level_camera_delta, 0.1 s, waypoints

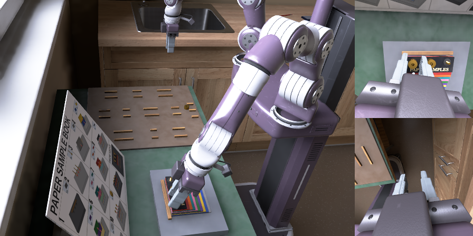R 18 613 1387, 0 100 -1, -19 1 98, 32. L 50 677 575, -34 94 -1, -2 1 100, 28. Base. Camera 1555, 5 59 81, 100 -8 0

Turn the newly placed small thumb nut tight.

R500500500500500501500 L500494500500500501500 B501500500
